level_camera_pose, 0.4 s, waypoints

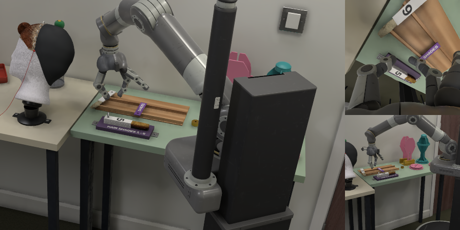R -139 959 1833, 9 100 2, 90 -9 43, 31, tips 0 -28 176, 30 124 157, 0 26 178, -30 124 157. Base. Camera 1059, 5 49 87, 100 -9 0
R465740708509600502590491543031t500500500i500500500m500500500r500500500 B500500500

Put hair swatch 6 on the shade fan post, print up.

R460740720509600500600491501031i500500501r500500501
